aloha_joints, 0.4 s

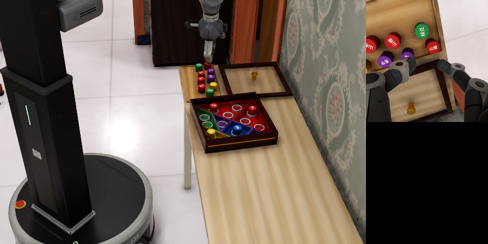R joints 35 64 9 95 -8 19 -58, 578 -238 771, 13 6 -99, 90 42 15, 35, tips 0 -30 176, 30 123 159, 0 28 178, -30 121 161. Torso joints 870. Base. Camera -956 -1279 1814, 63 49 -60, 61 -79 0
[0.613, 1.110, 0.157, 1.664, -0.148, 0.337, -1.010, 0.23, 0.000, -0.030, 0.176, 0.030, 0.123, 0.159, 0.000, 0.028, 0.178, -0.030, 0.121, 0.161, 0.870, 0.000, 0.000, 0.000]

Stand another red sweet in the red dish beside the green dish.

[0.565, 1.138, 0.150, 1.647, -0.135, 0.317, -0.972, 0.23, 0.000, -0.031, 0.176, 0.030, 0.126, 0.156, 0.000, 0.028, 0.178, -0.030, 0.125, 0.156, 0.870, 0.000, 0.000, 0.000]
